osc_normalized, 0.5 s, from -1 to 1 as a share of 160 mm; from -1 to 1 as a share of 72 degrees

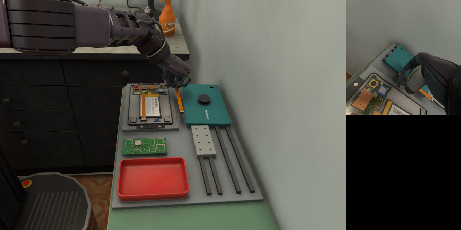R 609 -25 928, 3 0 -100, 100 0 3, 0, tips 14 30 91, 16 46 92, 5 37 55, -8 34 50, -18 34 45. Base. Camera 520 -646 1317, 10 78 -61, 99 -9 5

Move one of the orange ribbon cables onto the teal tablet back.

[0.225, 0.000, -0.048, -0.004, -0.002, 0.000, 1.00, 0.000, 0.000, 0.000, 0.000, 0.000, 0.000, 0.000, 0.000, 0.000, 0.000, 0.000, 0.000, 0.000, 0.000, 0.000, 0.000, 0.000, 0.000]
